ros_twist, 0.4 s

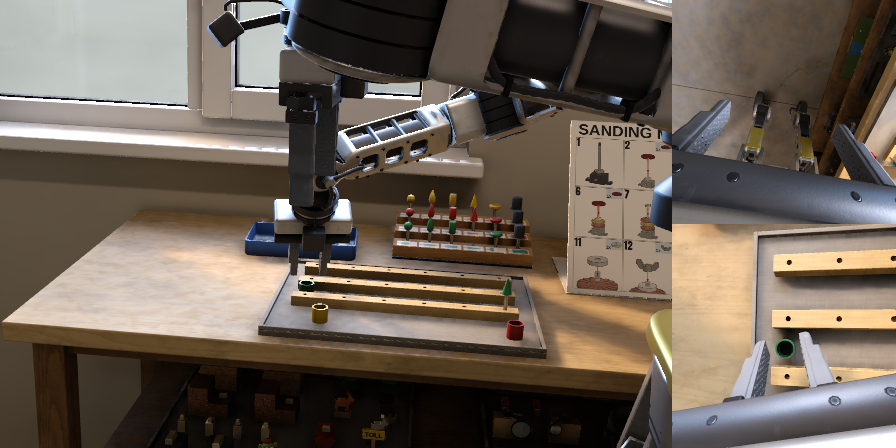R 487 -408 59, 12 -46 -88, -96 -26 0, 34. L 399 64 314, 0 0 -100, 0 -100 0, 110. Base. Camera 259 846 502, 14 -95 -28, -99 -16 4

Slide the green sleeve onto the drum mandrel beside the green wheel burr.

right_twist: {linear: {x: 0.001, y: 0.001, z: -0.006}, angular: {x: 0.00, y: 0.00, z: 0.01}}
right_gripper: {position: 0.034}
left_twist: {linear: {x: 0.000, y: 0.000, z: 0.000}, angular: {x: 0.00, y: 0.00, z: 0.00}}
left_gripper: {position: 0.110}
cmd_vel: {linear: {x: 0.000, y: 0.000}, angular: {z: 0.000}}
